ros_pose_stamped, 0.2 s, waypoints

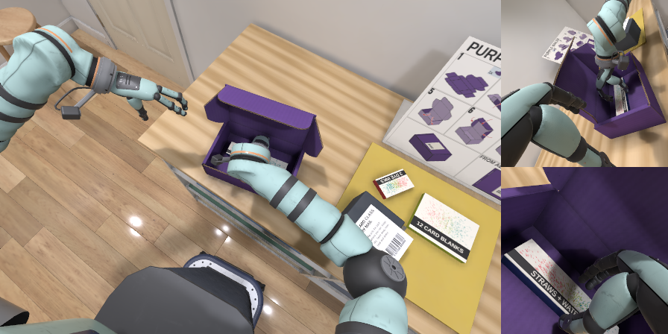R 529 39 831, 0 0 -100, 100 7 0, 46, tips 13 11 104, 18 69 106, 3 69 106. L 462 244 992, 10 -18 -98, -49 85 -21, 81, tips 13 8 104, 18 -85 106, 4 -87 105. Base. Camera 269 -61 1440, 34 16 -93, 44 -90 1
right_pose: {position: {x: 0.5289, y: 0.0387, z: 0.8311}, orientation: {x: -0.683, y: -0.730, z: 0.000, w: 0.001}}
right_gripper: {position: 0.0457}
right_thumb: {thumb_x: 0.0130, thumb_y: 0.0106, thumb_z: 0.1043}
right_index: {index_x: 0.0176, index_y: 0.0686, index_z: 0.1057}
right_middle: {middle_x: 0.0034, middle_y: 0.0692, middle_z: 0.1057}
left_pose: {position: {x: 0.4615, y: 0.2438, z: 0.9922}, orientation: {x: -0.255, y: 0.961, z: -0.103, w: 0.027}}
left_gripper: {position: 0.0806}
left_thumb: {thumb_x: 0.0127, thumb_y: 0.0076, thumb_z: 0.1041}
left_index: {index_x: 0.0180, index_y: -0.0846, index_z: 0.1057}
left_middle: {middle_x: 0.0036, middle_y: -0.0868, middle_z: 0.1055}
base: {forward: 0.0000, left: 0.0000, turn_left: 0.000}

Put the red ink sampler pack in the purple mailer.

right_pose: {position: {x: 0.5228, y: 0.0349, z: 0.8649}, orientation: {x: -0.683, y: -0.731, z: 0.000, w: 0.001}}
right_gripper: {position: 0.0453}
right_thumb: {thumb_x: 0.0131, thumb_y: 0.0102, thumb_z: 0.1043}
right_index: {index_x: 0.0175, index_y: 0.0688, index_z: 0.1057}
right_middle: {middle_x: 0.0034, middle_y: 0.0691, middle_z: 0.1058}
left_pose: {position: {x: 0.4614, y: 0.2438, z: 0.9923}, orientation: {x: -0.255, y: 0.961, z: -0.102, w: 0.027}}
left_thumb: {thumb_x: 0.0132, thumb_y: 0.0076, thumb_z: 0.1043}
left_index: {index_x: 0.0180, index_y: -0.0865, index_z: 0.1050}
left_middle: {middle_x: 0.0028, middle_y: -0.0873, middle_z: 0.1053}
